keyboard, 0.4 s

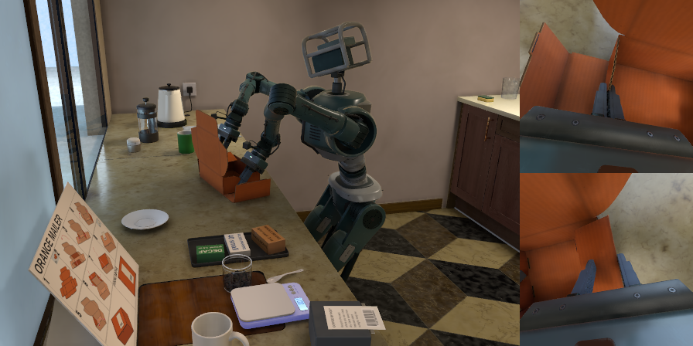R -172 605 1886, -43 87 -25, -48 1 88, 39. L -74 656 1677, -55 78 -30, -48 0 88, 2. Base. Camera 692, 0 34 94, 100 0 0

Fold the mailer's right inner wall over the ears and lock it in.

R> a3 f3 w6 k3 l2 z14 L> x2
